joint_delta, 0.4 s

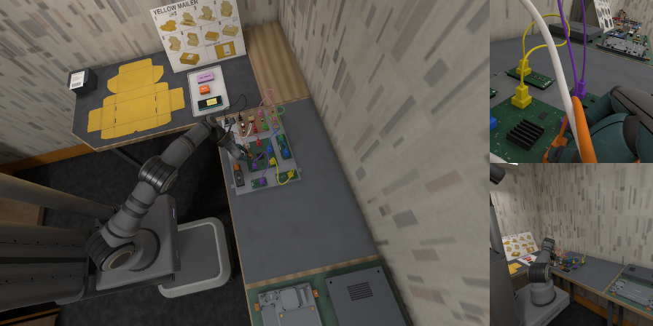R joints -35 66 25 64 106 -84 -3, 521 285 39, 58 -1 -82, 7 -100 6, 2, tips 16 28 104, 14 48 105, 6 37 53. Torso joints 532. Base. Camera 521 -132 903, -3 41 -91, 97 -21 -12

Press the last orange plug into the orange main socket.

R501487502513502497502498t497494500i500508500m500499504 B500500500
